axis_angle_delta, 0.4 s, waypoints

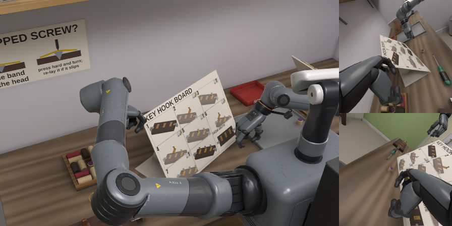R 418 -118 840, 0 0 -100, 2 100 0, 20, tips 17 21 108, 26 71 109, 6 44 75, -13 40 67. L 455 326 1009, 0 1 -100, -45 89 0, 19, tips 17 -22 108, 26 -71 109, 6 -44 75, -13 -41 66. Base. Camera -441 627 1793, 72 -35 -60, -43 -90 1

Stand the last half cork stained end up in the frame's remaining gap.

right position: 2.6 -11.2 0.4; rotation: -0.01 0.01 -1.00 26.2; gripper: 2.0; thumb: 0.0 0.0 0.0; index: 0.0 0.0 0.0; middle: 0.0 0.0 0.0; ring: 0.0 0.0 0.0
left position: -6.4 -11.6 -0.6; rotation: 0.00 0.02 -1.00 21.4; gripper: 1.9; thumb: 0.0 0.0 0.0; index: 0.0 0.0 0.0; middle: 0.0 0.0 0.0; ring: 0.0 0.0 0.0
base: 0.0 0.0 0.0
